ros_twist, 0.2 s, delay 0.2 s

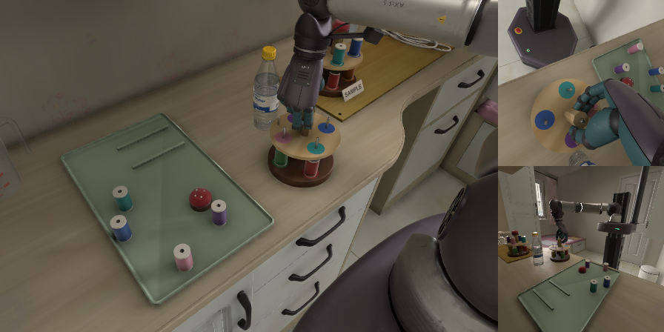R 474 -225 148, 21 -37 -91, -45 79 -42, 26, tips 15 27 124, 24 67 125, 6 69 125, -10 43 56, -22 42 50. Base. Camera 80 247 613, 54 -43 -72, -61 -79 2

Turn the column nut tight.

twist: {linear: {x: -0.003, y: -0.001, z: -0.004}, angular: {x: 0.02, y: 0.03, z: -0.70}}
gripper: {position: 0.031}
thumb: {thumb_x: -0.002, thumb_y: -0.028, thumb_z: 0.002}
index: {index_x: 0.000, index_y: 0.021, index_z: 0.002}
middle: {middle_x: 0.000, middle_y: 0.030, middle_z: 0.001}
ring: {ring_x: 0.000, ring_y: 0.000, ring_z: 0.000}
little: {little_x: 0.000, little_y: 0.000, little_z: 0.000}
cmd_vel: {linear: {x: 0.000, y: 0.000}, angular: {z: 0.00}}
